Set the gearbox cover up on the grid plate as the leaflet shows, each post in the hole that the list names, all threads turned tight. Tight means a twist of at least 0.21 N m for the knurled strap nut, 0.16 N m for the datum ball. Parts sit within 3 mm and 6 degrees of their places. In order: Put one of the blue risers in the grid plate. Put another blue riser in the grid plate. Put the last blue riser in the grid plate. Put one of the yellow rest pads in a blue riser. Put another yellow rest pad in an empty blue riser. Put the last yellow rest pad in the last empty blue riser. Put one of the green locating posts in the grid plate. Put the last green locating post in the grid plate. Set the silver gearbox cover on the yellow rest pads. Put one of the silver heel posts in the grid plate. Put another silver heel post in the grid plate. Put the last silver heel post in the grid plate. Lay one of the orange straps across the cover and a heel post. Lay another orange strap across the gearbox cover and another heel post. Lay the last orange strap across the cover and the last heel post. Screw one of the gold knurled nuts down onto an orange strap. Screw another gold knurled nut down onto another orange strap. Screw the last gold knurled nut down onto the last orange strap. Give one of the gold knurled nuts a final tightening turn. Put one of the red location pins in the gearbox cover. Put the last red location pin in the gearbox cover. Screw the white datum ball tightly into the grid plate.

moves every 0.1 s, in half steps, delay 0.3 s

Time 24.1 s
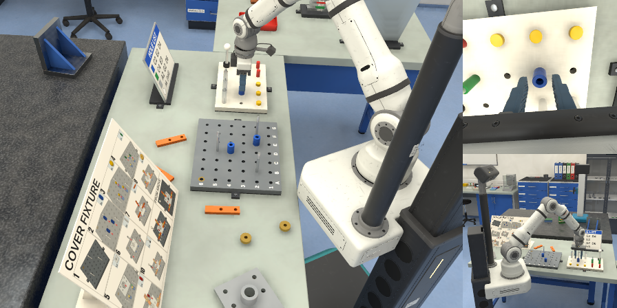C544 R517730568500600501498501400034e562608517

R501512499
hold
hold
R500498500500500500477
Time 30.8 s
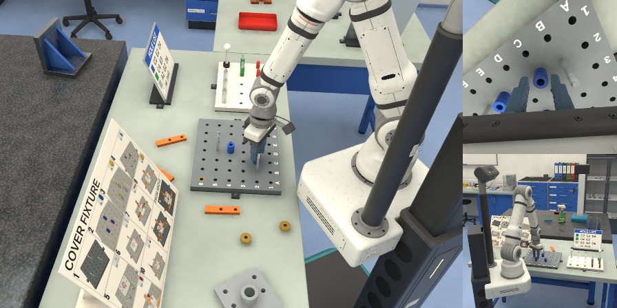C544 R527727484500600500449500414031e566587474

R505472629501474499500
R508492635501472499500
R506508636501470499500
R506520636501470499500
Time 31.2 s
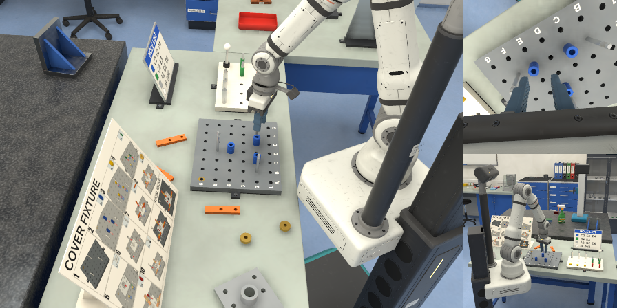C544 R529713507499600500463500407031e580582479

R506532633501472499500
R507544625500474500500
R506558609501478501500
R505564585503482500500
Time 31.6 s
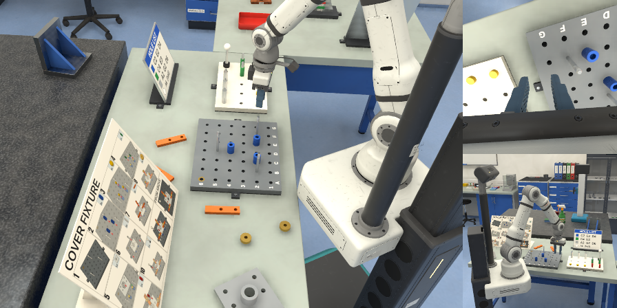C544 R530715532500600499481499402031e577585490

R502560550503488500500
R501546521
R500530506
R500516500
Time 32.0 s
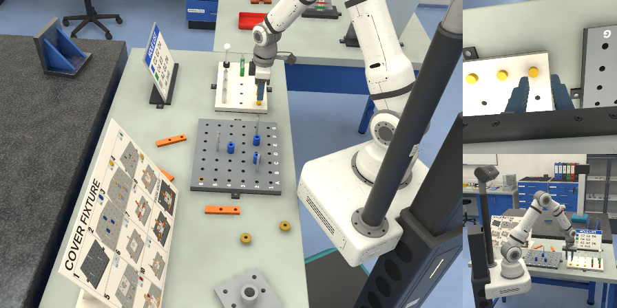C544 R531728553500600499497499400031e570597509

hold
hold
hold
R500508500
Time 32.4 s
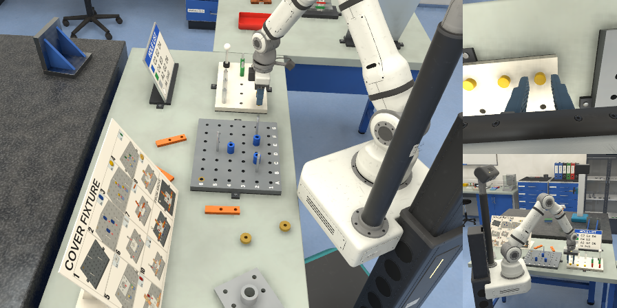C544 R531732554500600500497500400031e569600512

R500516500500498500500
R500516500
R500510500
R500504500
hold
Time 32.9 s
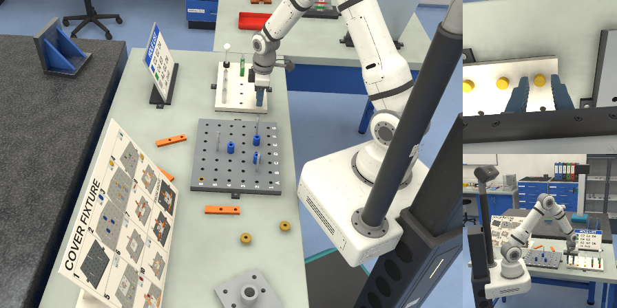C544 R531734554500600500498500400031e568601513

R500500500500500500478
hold
hold
hold
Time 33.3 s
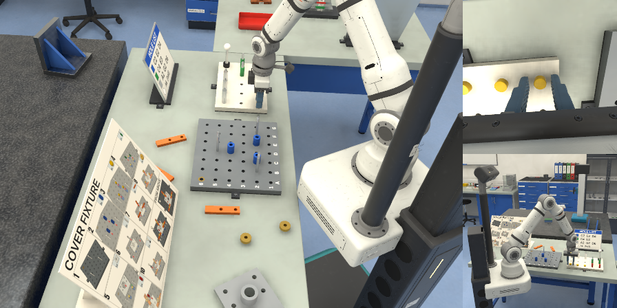C544 R531735554500600500498500400031e567601513

hold
hold
hold
hold
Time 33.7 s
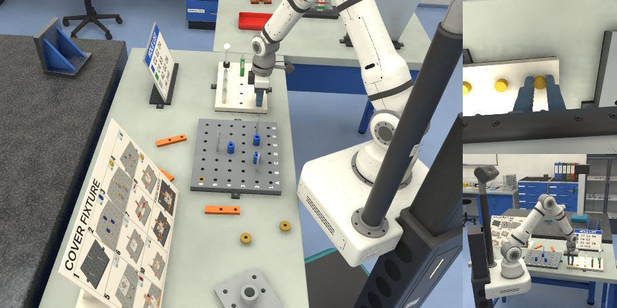C544 R531735554500600500498500400017e567601513

R500486500
R500472500
R500462500
R500456497
R498446477
R497434453
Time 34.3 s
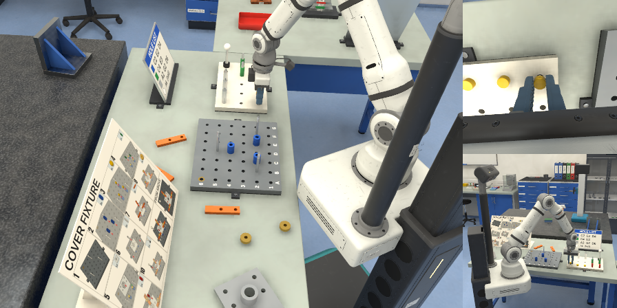C544 R531730554500600500498500400017e569599511

R496430419
R493434395
R492446379
R492460374
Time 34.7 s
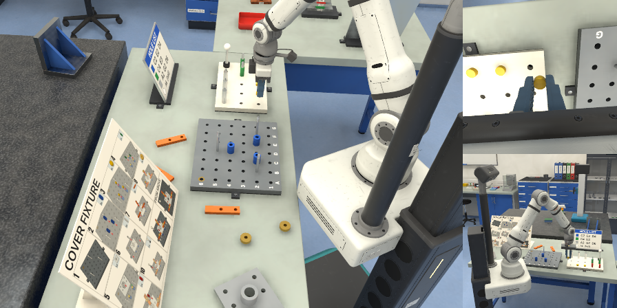C544 R531719547499600500498500400017e573593504

R492482374
R493504378
R494536405
R497560438497502500500
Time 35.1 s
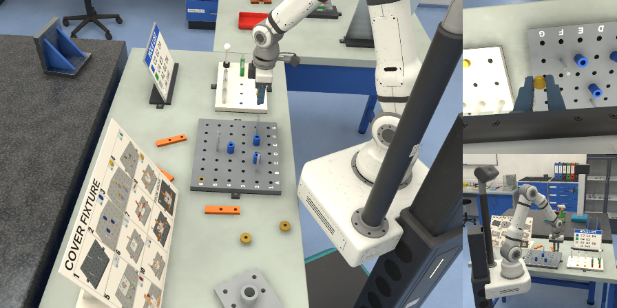C544 R529709522500600501498501400017e580583486

R498564469
R499550487
R500530497
R500518500
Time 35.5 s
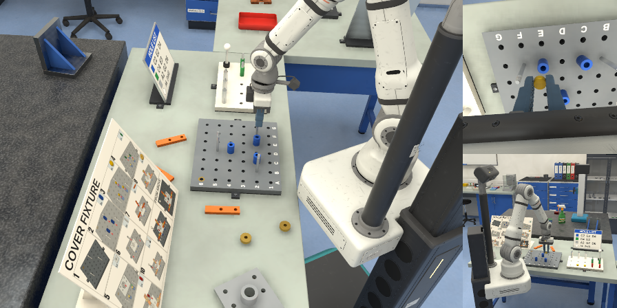C544 R528718504500600500498500400017e577583479

hold
hold
hold
hold
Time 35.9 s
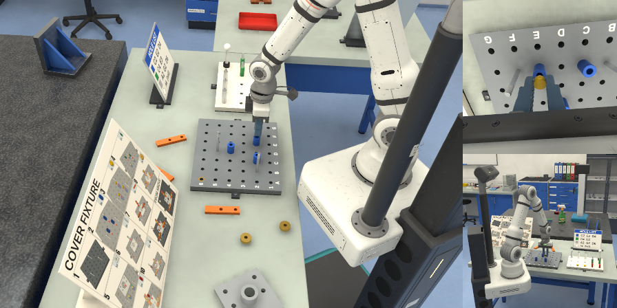C544 R528724503500600500497500400017e571586482

R501502501
R501506501
R500506500
R500504500
R501502499
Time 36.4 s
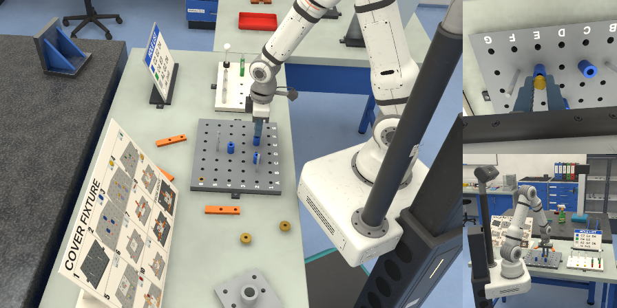C544 R528724503500600500497500400017e571586482

R501502499
R500502500
R500504500
R500504500
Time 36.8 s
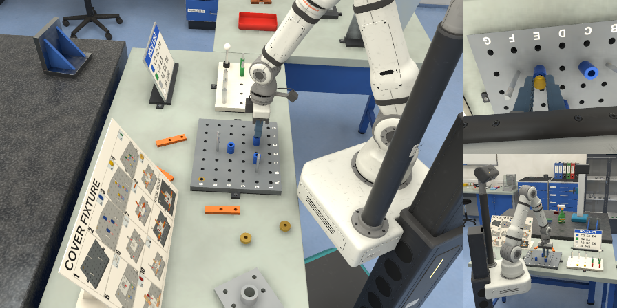C544 R528725503500600500497500400017e570586483

R500504500
R500504500
R500504500
R500504500
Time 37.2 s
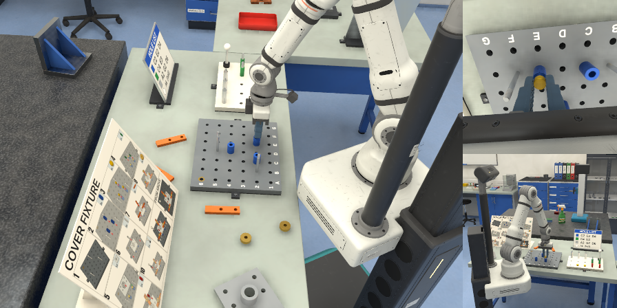C544 R528726503500600500497500400017e569587483

R500504500
R500506500
hold
R500504500
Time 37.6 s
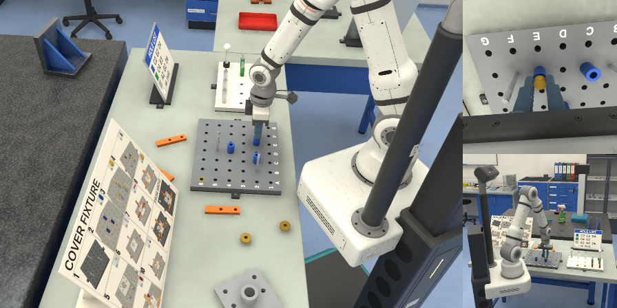C544 R528727503500600500497500400017e569587483

R500504500
hold
R500502500
hold
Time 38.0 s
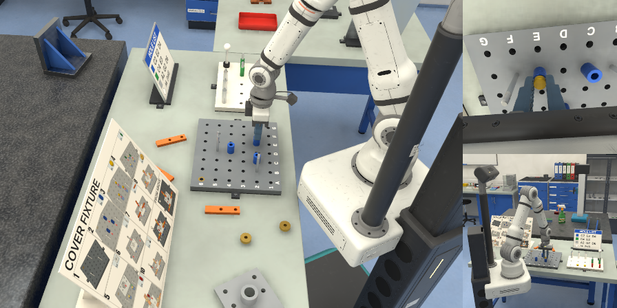C544 R528728503500600500497500400017e568588484

hold
R500502500500500500510
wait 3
R500490500
R500472500
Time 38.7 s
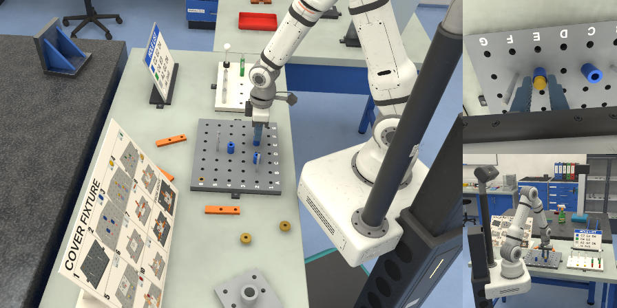C544 R528728503500600500497500400027e567588484

R500450503
R501432507
R503436533
R504456570
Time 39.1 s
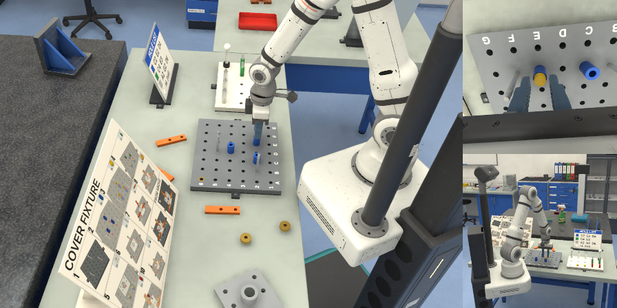C544 R528723504500600500497500400027e572585482

R505482602500500500503
R504502619
R505516626
R507526628
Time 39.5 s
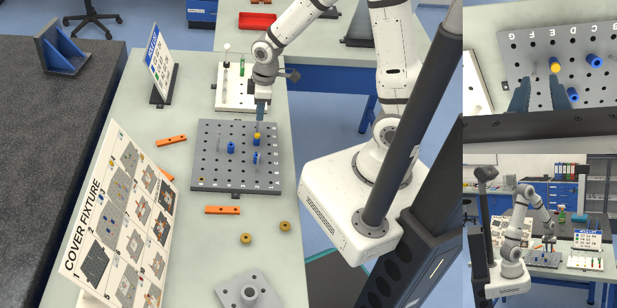C544 R529713514499600500497500400027e579582481

R507534628
R508538626
R507544616
R505550602
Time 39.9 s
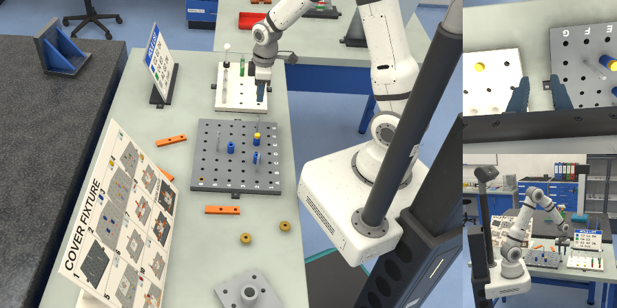C544 R530717544499600499497499400030e574590500

R503548577
R503542547
R501532521
R498522507
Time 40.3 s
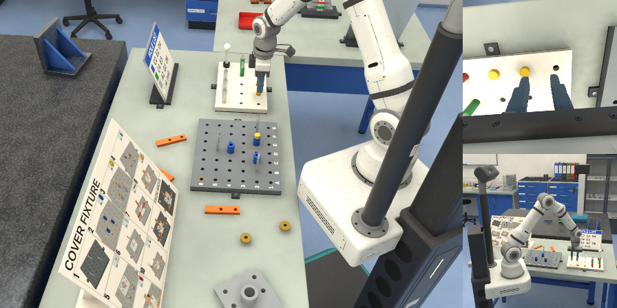C544 R531726564499600499497499400030e571598512

R499512501501500499500
hold
hold
hold
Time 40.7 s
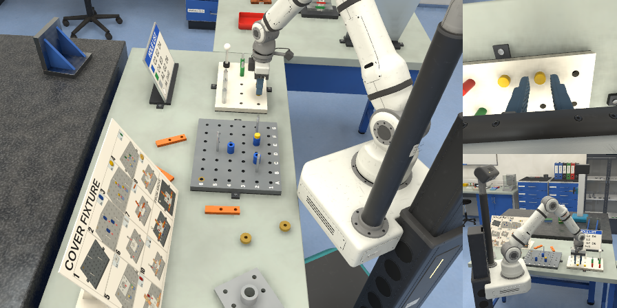C544 R532732568500600500497500400030e569604518

R501508499
R501516499500498500500
R501516499
R500510500
hold
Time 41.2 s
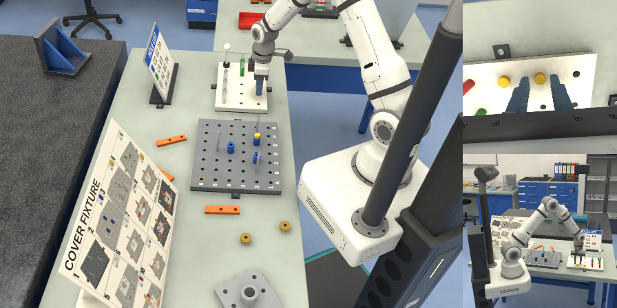C544 R532733568500600500497500400030e569605519

hold
R500500500500500500479
hold
hold
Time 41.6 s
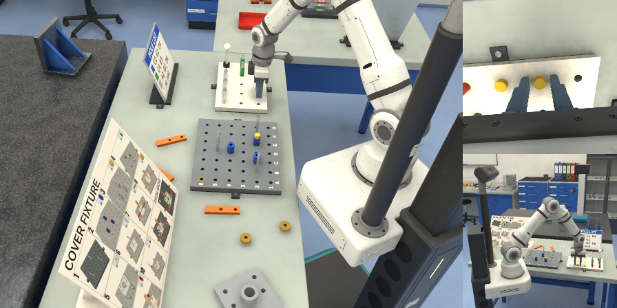C544 R532735568500600500498500400030e568606520

hold
hold
hold
hold
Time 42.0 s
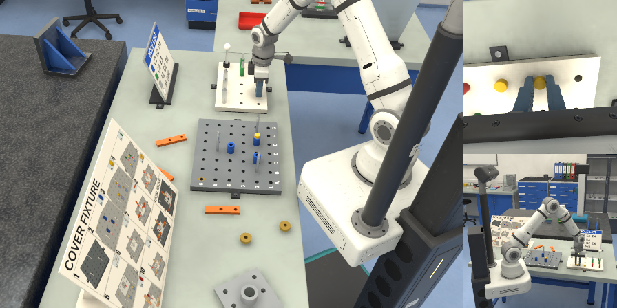C544 R532735568500600500498500400017e568606520

hold
R500486500
R500472500
R501462499
R500458494
R498448477
R498440450
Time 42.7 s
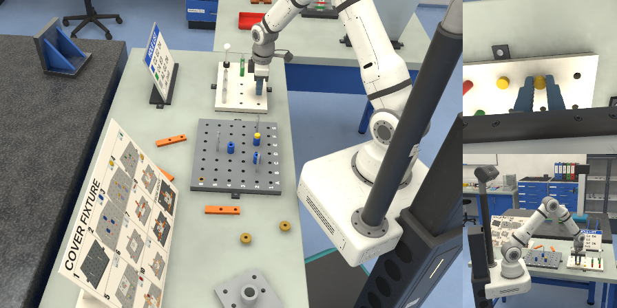C544 R532732568500600500498500400017e570603518

R496440416
R496446389
R495456377
R496464372
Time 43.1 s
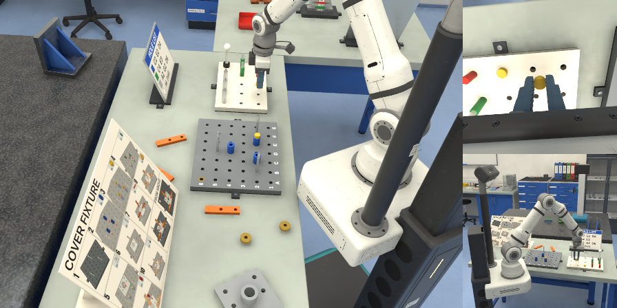C544 R531720561500600500498500400017e573594507

R495474371
R495480368
R494488367
R494496367
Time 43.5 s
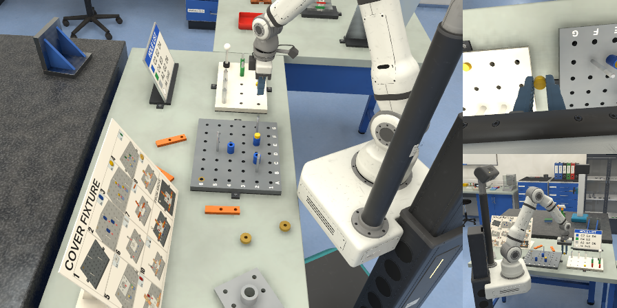C544 R530711535500600501498501400017e579585490

R492506368
R493518372
R496538389499502501500
R496552411
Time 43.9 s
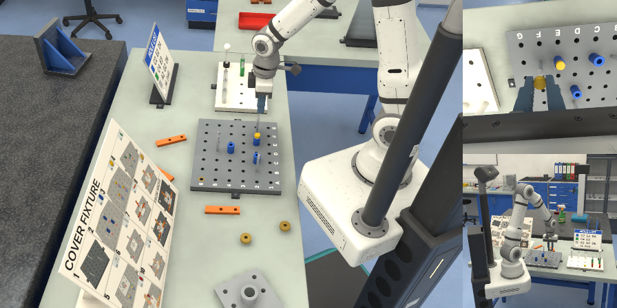C544 R529709506500600501498501400017e582580476

R496554446
R497546476
R500532492
R501518499
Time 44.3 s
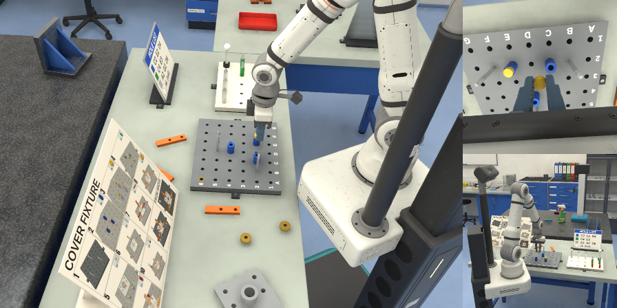C544 R528716486500600501497501400017e578581471

R500506500
hold
hold
R500502500
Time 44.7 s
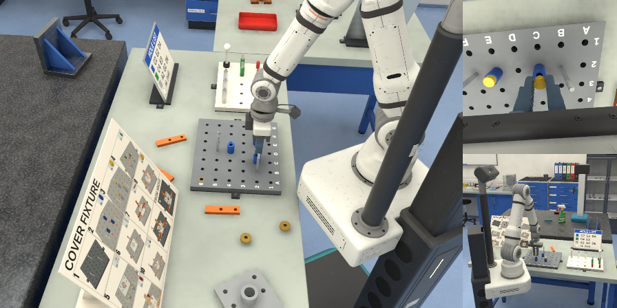C544 R527724483500600500497500400017e572584472

R500506500
R500506500
R500504500
R500502500
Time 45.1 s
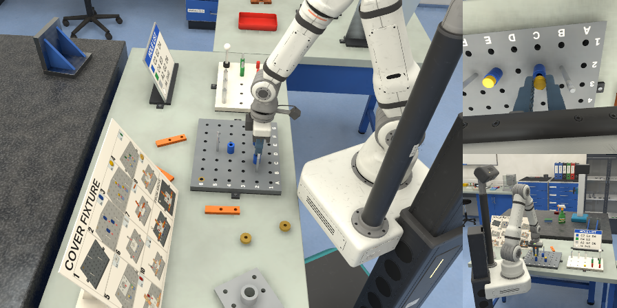C544 R527724483500600500497500400017e571584472

R500502500
R500502500
R500504500
hold
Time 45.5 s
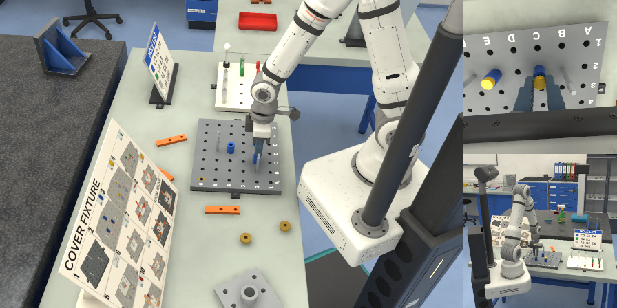C544 R527725483500600500497500400017e570584472

R500504500
R500504500
R500504500
R500504500
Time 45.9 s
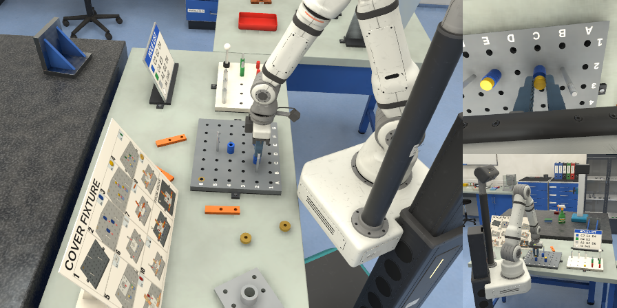C544 R527726483500600500497500400017e569585472

R500506500
R500506500
R500504500
R500504500
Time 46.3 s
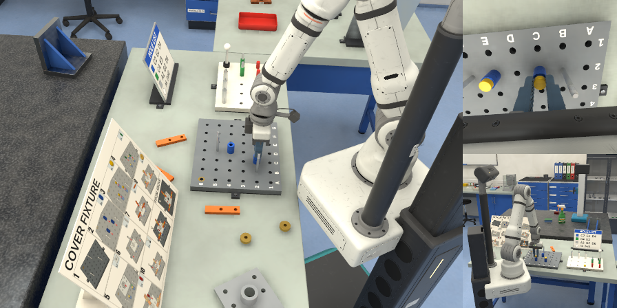C544 R527727483500600500497500400017e568585473

R500504500
hold
R500502500
hold
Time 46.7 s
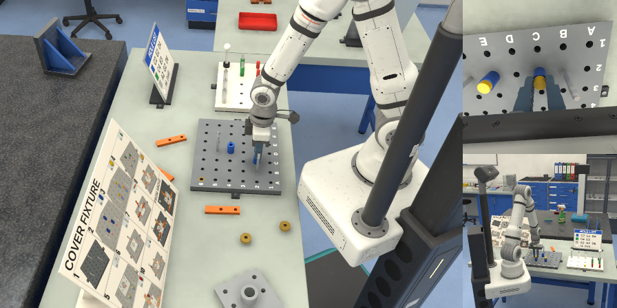C544 R527728483500600500497500400017e567586473

hold
R500500500
hold
hold
hold
R500500500500500500510
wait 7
R500494500
R501478501
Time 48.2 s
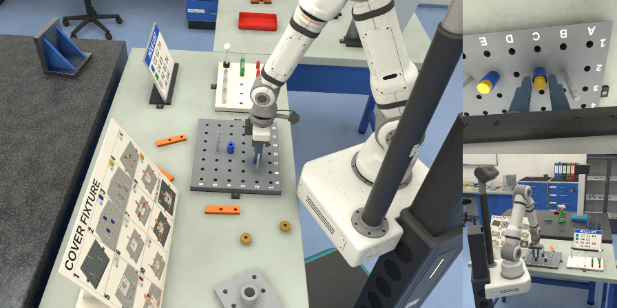C544 R527728483500600500497500400027e567586473

R501458513
R501442537
R502440567
R503454598
